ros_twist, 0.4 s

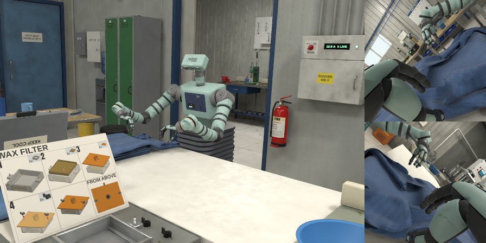R 597 -152 877, 10 42 -90, 22 88 43, 40, tips 12 13 104, 18 65 105, 4 66 105. L 590 171 877, 11 -41 -91, -24 87 -42, 40, tips 12 -13 104, 18 -65 105, 3 -66 106. Base. Camera 2064 1620 1386, -73 -66 -19, -67 74 3

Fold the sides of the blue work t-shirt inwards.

right_twist: {linear: {x: 0.001, y: 0.022, z: -0.004}, angular: {x: -0.14, y: 0.04, z: -0.04}}
right_gripper: {position: 0.046}
right_thumb: {thumb_x: 0.000, thumb_y: -0.006, thumb_z: 0.000}
right_index: {index_x: 0.000, index_y: 0.004, index_z: 0.000}
right_middle: {middle_x: 0.000, middle_y: 0.004, middle_z: 0.000}
left_twist: {linear: {x: -0.007, y: -0.019, z: -0.003}, angular: {x: 0.15, y: 0.03, z: -0.05}}
left_gripper: {position: 0.044}
left_thumb: {thumb_x: 0.000, thumb_y: 0.004, thumb_z: 0.000}
left_index: {index_x: 0.000, index_y: -0.002, index_z: 0.000}
left_middle: {middle_x: 0.000, middle_y: -0.002, middle_z: 0.000}
cmd_vel: {linear: {x: 0.000, y: 0.000}, angular: {z: 0.000}}
